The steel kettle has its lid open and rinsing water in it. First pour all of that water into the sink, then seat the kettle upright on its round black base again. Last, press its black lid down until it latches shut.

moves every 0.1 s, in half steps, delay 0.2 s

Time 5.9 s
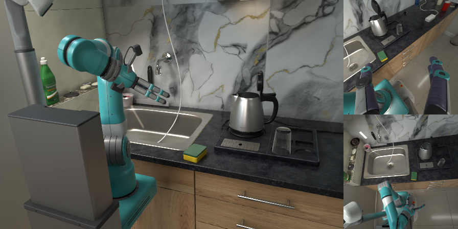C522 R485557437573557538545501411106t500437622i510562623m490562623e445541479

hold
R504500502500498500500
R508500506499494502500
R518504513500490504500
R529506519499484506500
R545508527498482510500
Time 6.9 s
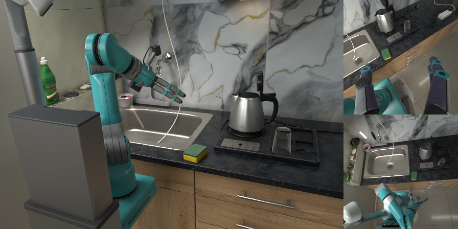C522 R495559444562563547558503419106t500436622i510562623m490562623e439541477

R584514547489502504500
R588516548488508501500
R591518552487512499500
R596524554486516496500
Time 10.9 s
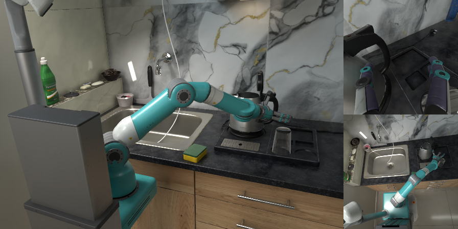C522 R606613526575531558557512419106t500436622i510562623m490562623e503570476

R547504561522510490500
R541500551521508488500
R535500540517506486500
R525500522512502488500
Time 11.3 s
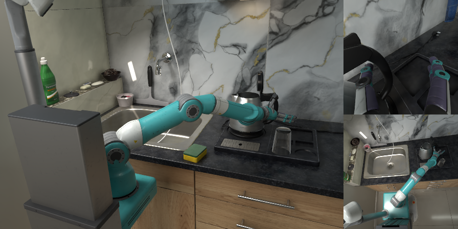C522 R615616537580520556552522417106t500436622i510562623m490562623e510587483

R517500512509500489500
hold
R504500502
hold
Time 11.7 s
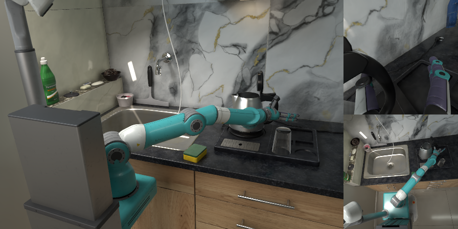C522 R621616542583508556552526419106t500436622i510562623m490562623e513602487

hold
Rt500501500
Rt500510504i500493503m500493503
Rt500539509i500478507m500478507
Rt500565504i500458508m500458508
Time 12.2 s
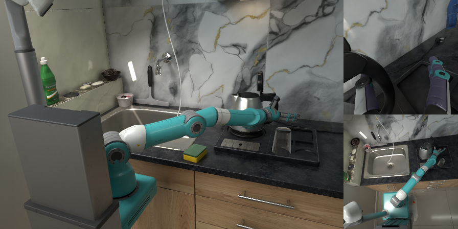C522 R621615542583507556552526419106t500437622i510562623m490562623e513604487

Rt500583485i500457505m500457505
Rt500566478i500463501m500463501
Ri500479499m500479499
Rt500513492i500495500m500493500
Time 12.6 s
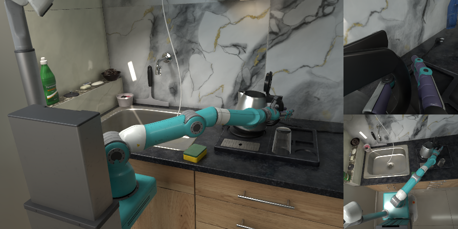C522 R621615543583507556552526419001t500508625i510523632m490523632e513604487

Rt500508495i500471491m500467491
Rt500506493i500437445m500432445
Rt500498493i500451399m500445399
Rt500497490i500489393m500490389
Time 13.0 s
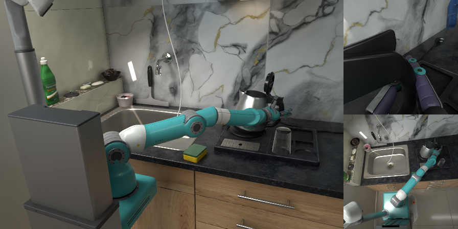C522 R621615542583507556552526419000t500512624i510512631m490515631e513604487

Rt500499491i500520417m500521413
R500502500t500500495i500529453m500532448
Rt500498498i500524474m500530471
Rt500499498m500533472
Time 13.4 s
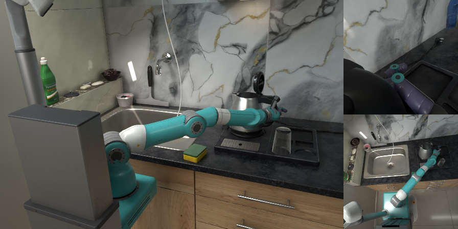C522 R621616542583507556552525419000t500505616i510470545m490472545e513604487

R500496500t500498498i500523476m500536472
R500492500505502502500t500498498i500523476m500539473
R500482500512504503500i500524477m500542474
R498468499514504504500t500498498m500544475
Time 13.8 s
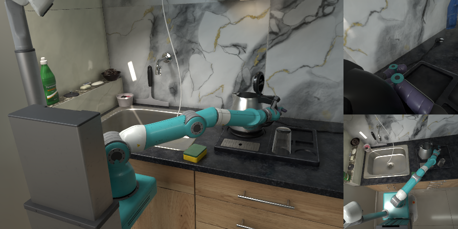C522 R621616542583507556553526419000t500504613i510471545m490472545e513604487

R496454498512506503500t500496500i500525477m500544476
R487436499t500495500i500525478m500545476
R471424507t500494501
R436436521502494505500t500493501i500527478
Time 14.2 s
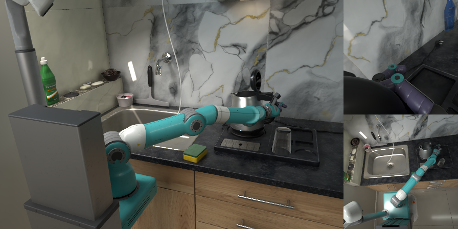C522 R621611542584503554550531419000t500503611i510471544m490472544e513602487

R403462535499486506500t500498499i500526479
R383478541498482505500
R376482545498480505500
R376482547498478505500
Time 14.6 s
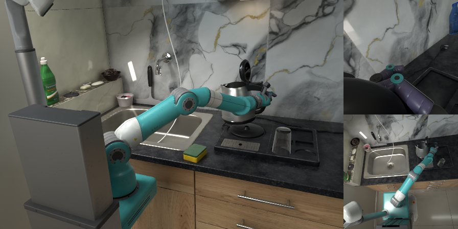C522 R611599546583501556553530421000t500499611i510471544m490472544e506582488

R378484551498478505500
R378484551498478505500
R378484551498478505500
R377482548496478505500
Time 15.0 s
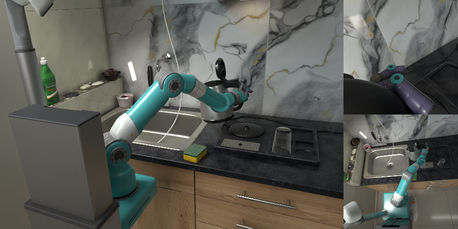C522 R583595557574500568565526429000t500501609i510471544m490472544e494565488

R378484546495478502500t500494502
R380486547494476499500t500498500i500526479
R379488549493476497500t500498500
R377488548490476493500t500499500
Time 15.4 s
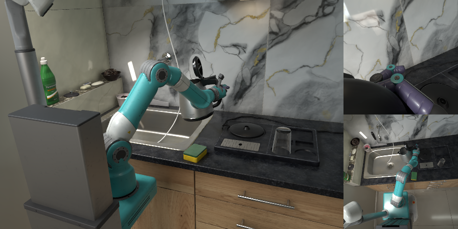C522 R562593565565500576574522436000t500501609i510471544m490472544e482555489

R376488547489478491500
R378490546488478488500
R378492546487476485500
R378492546487476485500
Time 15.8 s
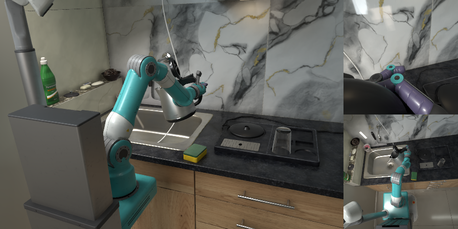C522 R537591574554499584584511447000t500501609i510471544m490472544e472550489

R381490545487476485500
R392490539488478488500
R408492533489482491500
R433494527492486494500
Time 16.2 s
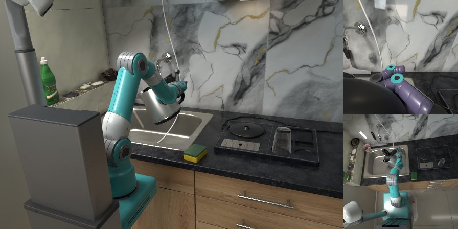C522 R510589585539499592592491461000t500501609i510471544m490472544e463547489

R454496519492490499500
R476498509495494502500
hold
R498498499
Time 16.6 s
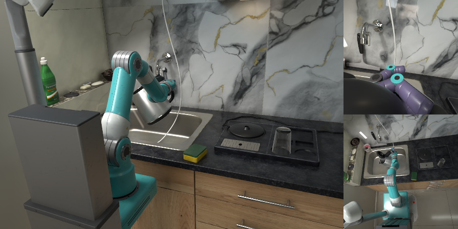C522 R498588589532500595593483468000t500501609i510471544m490472544e459546490

Rm500546476
hold
hold
R496498500494500499500
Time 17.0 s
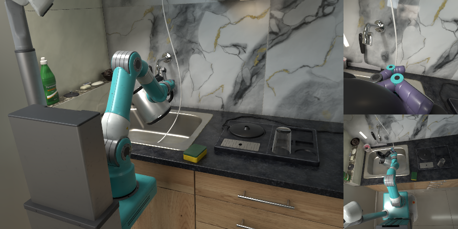C522 R497588590531499595593483469000t500501609i510471544m490472544e459546490

R493496501492500490500
R489494504487500475500
R487494505482500461500
R482494505480500452500
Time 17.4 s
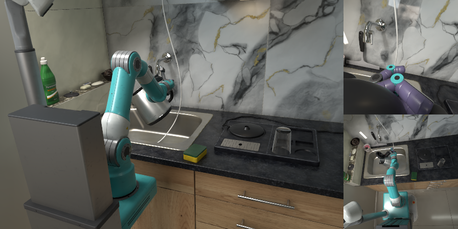C522 R496588590531499595592475469000t500501609i510471544m490472544e458546490

R480492506478498446500
R480492506477500444500
R477494507478500442500t500499501
R477494507478500442500
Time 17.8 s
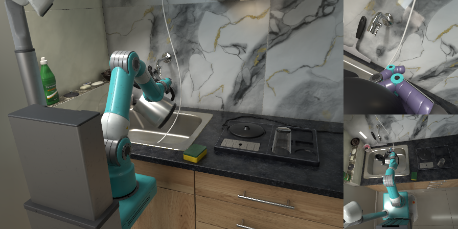C522 R494587591531499595578444473000t500501609i510471544m490472544e457546490

R479496508476500441500
R479494508476500441500t500498501
R477496507476500441500m500539475
R477496507478500442500m500531476
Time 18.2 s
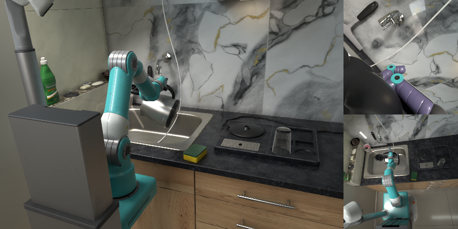C522 R489587593531498595547413483000t500501609i510471544m490472544e455546491

R480496506479500444500m500529477
R479496508479500449500i500526478m500528477
R480498506479500453500i500529477
R480498506482500457500i500532476
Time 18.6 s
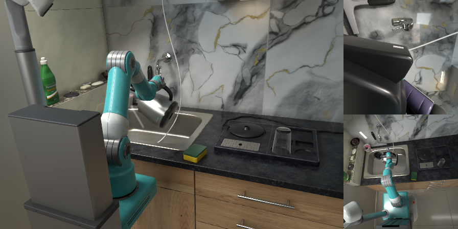C522 R484586595531498595502400497000t500501609i510472544m490472544e453546491

R482498505484500462500i500535476
R482498505483500464500i500538476
R482500505485500465500t500497500i500540476
R484500506485500465500i500543477
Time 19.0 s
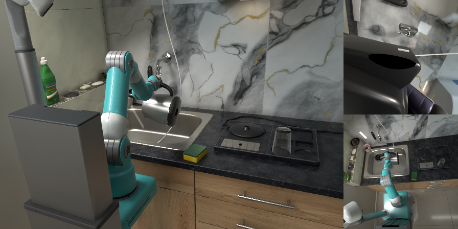C522 R480586597531498595473404507000t500501609i510472544m490472544e452546492

R484500506485500465500i500544477
R482498505485500465500t500498501
R482498505485500465500
R482498505483500464500
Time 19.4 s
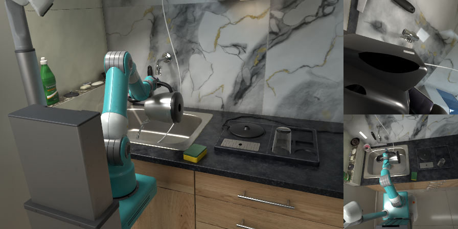C522 R477587598531498595453413514000t500500609i510472544m490472544e451547493

R484498506484500462500
R484498506484500462500
R484500506485500465500
R485500504486500467500
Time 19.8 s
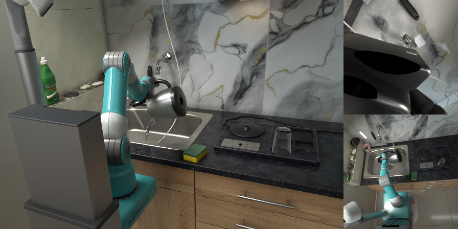C522 R474587600531498595431430521000t500500609i510472544m490472544e449547494

R488498501488500473500
R493498501492500483500
hold
hold
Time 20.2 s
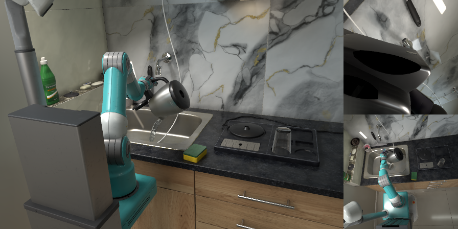C522 R471587601531499595419446526000t500500609i510472544m490472544e448547495

hold
hold
hold
hold
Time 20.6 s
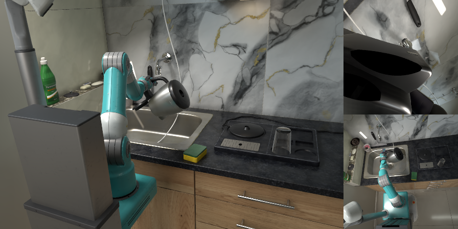C522 R471587601531498595419447526000t500500609i510472544m490472544e448548495

hold
R501498498495500496500
hold
hold
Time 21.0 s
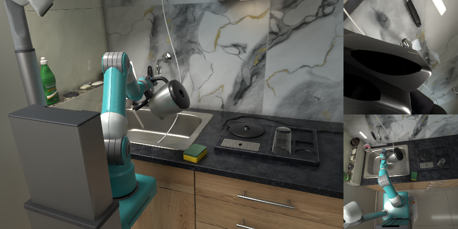C522 R471587601531499595419447526000t500500609i510472544m490472544e448548495

hold
hold
hold
hold
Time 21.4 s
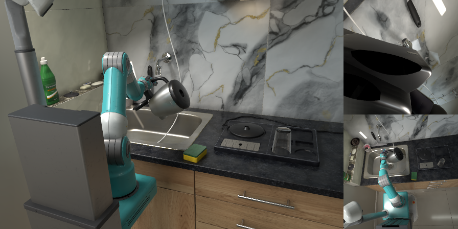C522 R471587601531499595419447526000t500500609i510472544m490472544e448547495

hold
R503498497499500506500
R509498495503500519500
R515496491509500535500
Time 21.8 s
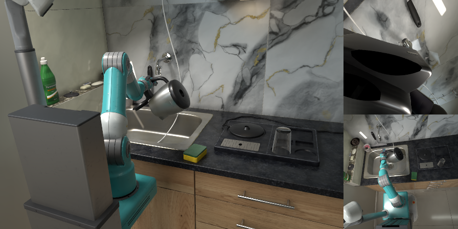C522 R471587601531499595419447526000t500500609i510472544m490472544e448547495

R522496490512500547500
R527496488517500560500
R530496487519500570500
R533496484521500575500
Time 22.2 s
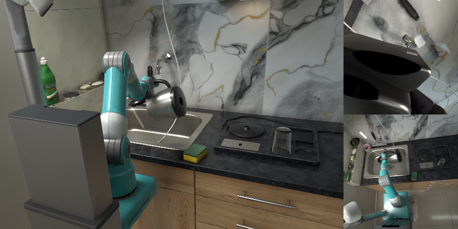C522 R473587599531499595434428521000t500500609i510472544m490472544e449547494

R535496485523500576500
R538496484525502577500
R539498482524502579500
R541500481524502579500
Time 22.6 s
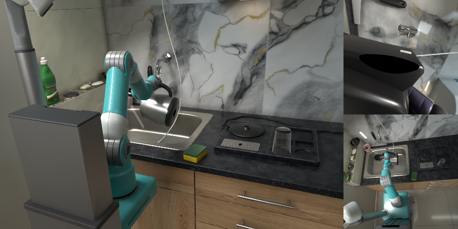C522 R480586597531499595480402506000t500500609i510472544m490472544e452546492

R544500480526502580500
R548500480526504580500
R552500477526504580500
R562504473527506580500i500531477
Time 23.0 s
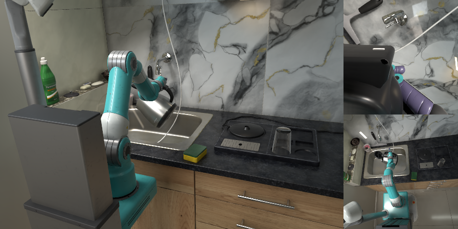C522 R490587593533498594541410484000t500500609i510472543m490472544e455546491

R574506467530508579500i500527479m500529476
R588508461531512578500i500526479m500532475
R599508455530514575500m500535475
R610512451529516568500m500538475
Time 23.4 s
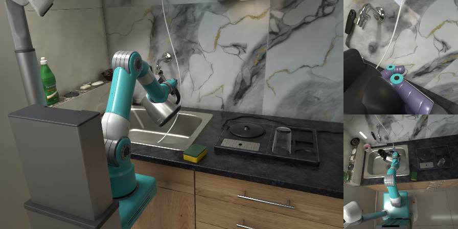C522 R503588587538497593579449467000t500500609i510472544m490472544e459546490

R613512450527518561500m500541475
R613510450523518550500m500544475
R612510452519518541500m500546476
R614510451513518530500m500546477
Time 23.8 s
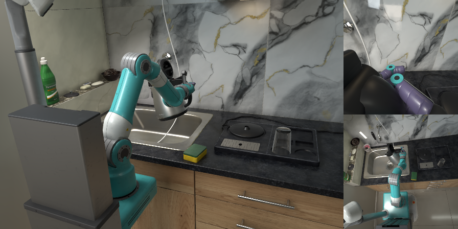C522 R526590577548498588588495452000t500500609i510471544m490472544e467548489

R612510452509516519500
R612510452507516514500
R612510452504516511500
R612510452504518511500
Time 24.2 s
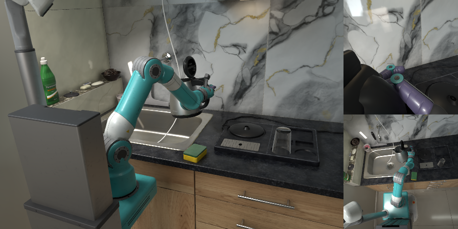C522 R549593567557498582581514443000t500500609i510471544m490472544e476552488

R614510452505518509500
R614508452505516509500
R612508452505516509500
R612508452504516511500
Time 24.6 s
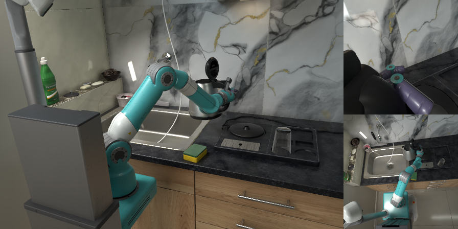C522 R570595558565498576575519436000t500500609i510471544m490472544e487558487

R610512455504516511500
R605514457505514509500
R597518460
R584518465504506506500
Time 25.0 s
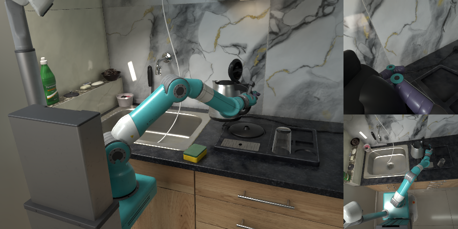C522 R593597549573499569567523430000t500500609i510471544m490472544e499568485

R572518471
R553514480
R534510487
R516502494
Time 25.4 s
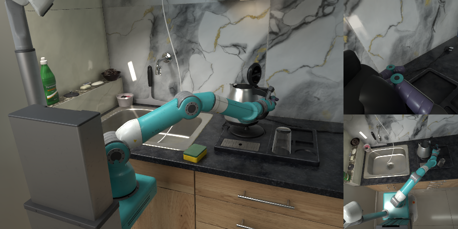C522 R612602541575499566564525427000t500500609i510471544m490472544e509584482

hold
R497496501502500505500
R496498500
hold
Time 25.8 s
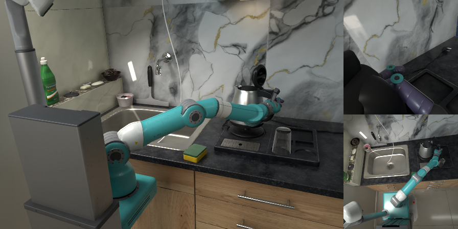C522 R617603539576499565563525427000t500500609i510471544m490472544e512591482

hold
hold
hold
hold
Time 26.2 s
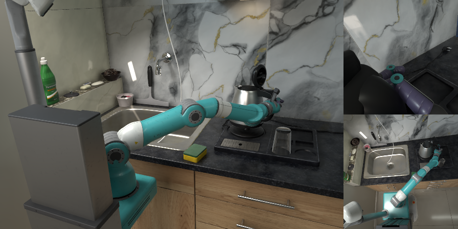C522 R617603539576499565563525427000t500500609i510471544m490472544e512591482

R497508501503500503500
R498520504
R498530504
R499530502
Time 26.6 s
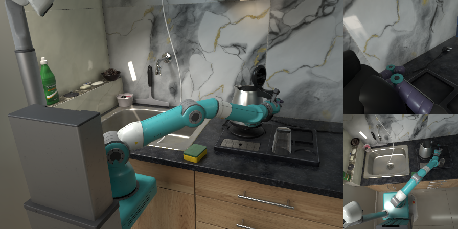C522 R616605539576498565564526427000t500500609i510471544m490472544e512591482

R498526499
R498522499501500503500
R496516498496500498500
R497508501493500497500
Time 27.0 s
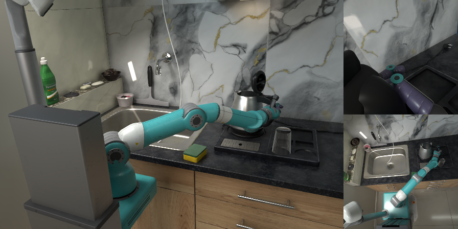C522 R617611540576498565564525427000t500500609i510471544m490472544e513595482

R497506501489500495500
R500506500488500492500
R500506500489500491500
R500506500493500492500
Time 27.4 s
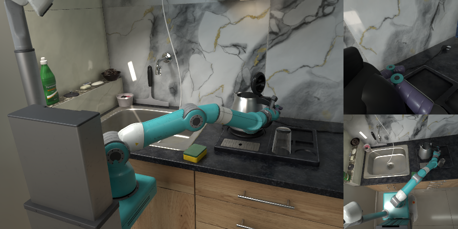C522 R616612540576499566565518426000t500500609i510472544m490472544e513596482

R500506500495500496500
hold
hold
hold
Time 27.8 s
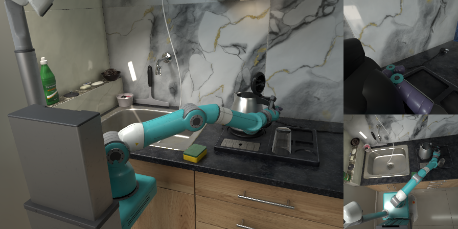C522 R616613540575499566565511425000t500501609i510472544m490472544e513596482

Rt500500501i500516481m500522479
Rt500507502i500501498m500504494
Rt500518499i500491537m500489530
Rt500522496i500523580m500516577
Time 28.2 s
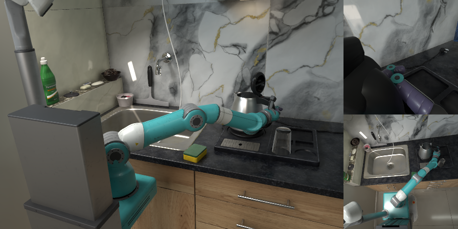C522 R616613540575499566565511425000t500502609i510471545m490472544e513596482

Rt500518495i500544580m500545581
Rt500512495i500554565m500553567
Rm500556545
Rt500503498
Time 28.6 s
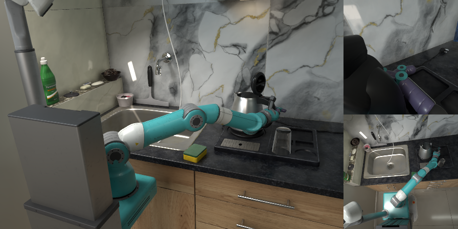C522 R616613540576499565565511425000t500523607i510467608m490465605e513596482

Ri500529509
Rt500500499i500526508m500527508
Rt500498500i500523507m500525507
Rt500484510i500533507m500534507
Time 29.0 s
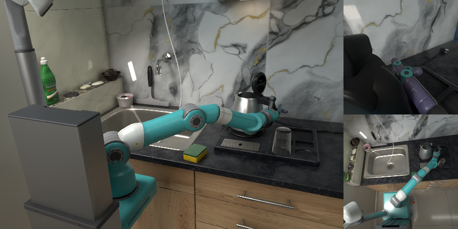C522 R616613540576499565565511425000t500529603i510489625m490488624e513596483

Rt500460521i500551506m500549505
Rt500433523i500569500m500568499
Rt500410516i500570496m500570496
Rt500415508m500557493
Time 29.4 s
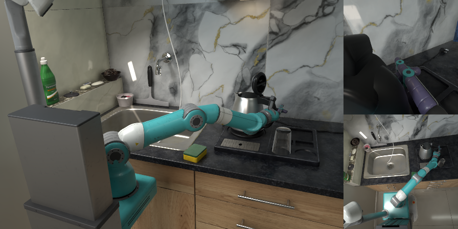C522 R616613540576499565565511425000t500525605i510497628m490497628e513596482

Rt500450493m500528492
Rt500481494m500513494
Rt500495498
R496500494497500501500t500509500i500499498m500498498
